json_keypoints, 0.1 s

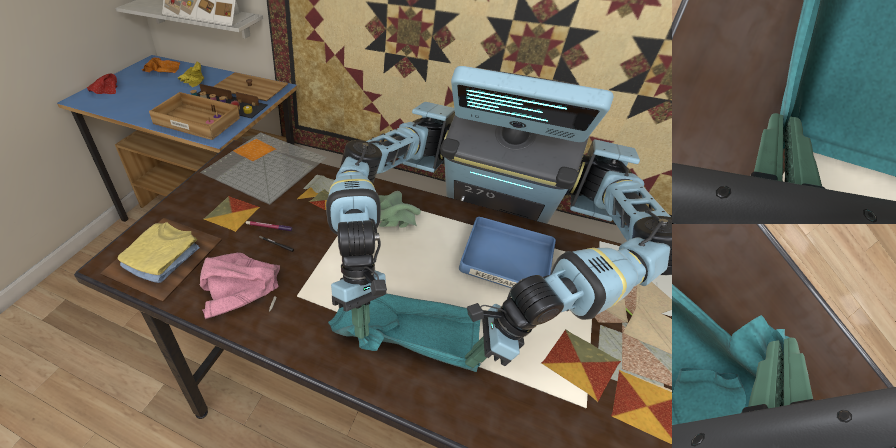R 748 -151 100, 36 26 -89, 87 -43 23, 3. L 672 77 49, 23 -34 -91, -96 -25 -15, 4. Base. Camera 1242 58 900, -65 -35 -68, -46 89 -1
{"right": {"points": [703.9, -181.7, 207.4, 737.7, -145.8, 97.4, 757.7, -155.6, 102.7]}, "left": {"points": [643.9, 117.0, 158.2, 660.1, 73.7, 46.8, 683.5, 79.8, 50.5]}, "base": [0.0, 0.0, 0.000]}

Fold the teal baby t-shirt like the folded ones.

{"right": {"points": [693.4, -184.7, 210.6, 720.8, -152.2, 98.0, 739.4, -157.9, 102.6]}, "left": {"points": [631.8, 114.1, 158.4, 652.9, 72.6, 47.0, 677.8, 79.4, 52.3]}, "base": [0.0, -0.1, 0.000]}
